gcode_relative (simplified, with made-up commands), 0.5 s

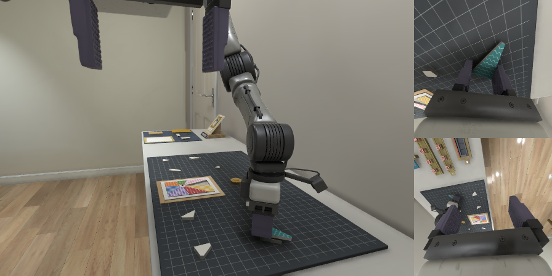R 600 50 338, 0 0 -100, 0 -100 0, 94. L 445 267 36, 0 0 -100, 84 -55 0, 42. Base. Camera 821 32 314, -93 28 -22, 28 96 1

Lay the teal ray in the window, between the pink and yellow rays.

T2 G91 G1 X-47.6 Y-8.2 Z15.2 A0.0 B0.1 C-24.0 S40.3
